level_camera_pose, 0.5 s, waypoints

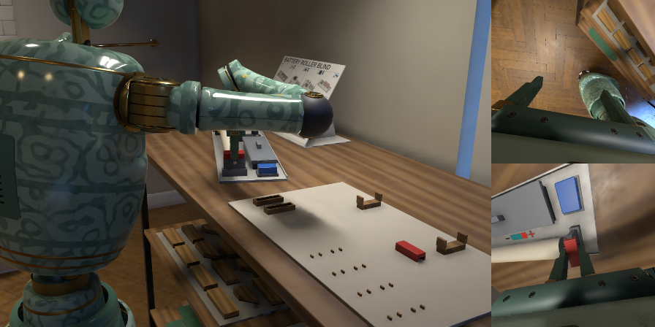R -34 365 1286, -3 97 23, 9 23 -97, 20. L -536 314 1542, 0 100 0, 81 0 -59, 110. Base. Camera 442, 0 30 95, 100 1 0
R492591572497597523509523403020 L366578635500600500581500441110 B500500500

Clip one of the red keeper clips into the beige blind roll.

R491592572500600501510501400009 L366579636500600500581500441110
